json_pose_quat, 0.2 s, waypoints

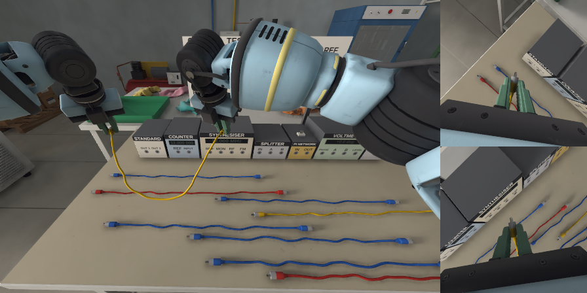R 619 -11 215, 37 -21 -91, -50 -86 -1, 13. L 624 322 214, 37 20 -91, 48 -88 0, 13. Base. Head 0 37. Camera 226 0 444, 80 0 -60, 0 -100 0
{"right": {"position": [0.619, -0.011, 0.215], "rotation": [0.053, 0.943, -0.255, 0.208], "gripper": 0.013}, "left": {"position": [0.624, 0.322, 0.214], "rotation": [0.054, -0.946, -0.242, -0.210], "gripper": 0.013}, "base": [0.000, 0.000, 0.000], "head": [-0.002, 0.640]}

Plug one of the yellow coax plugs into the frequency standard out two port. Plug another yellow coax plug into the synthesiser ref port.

{"right": {"position": [0.625, -0.006, 0.213], "rotation": [0.041, 0.947, -0.236, 0.212], "gripper": 0.000}, "left": {"position": [0.629, 0.316, 0.212], "rotation": [0.042, -0.951, -0.219, -0.213], "gripper": 0.000}, "head": [0.000, 0.642]}
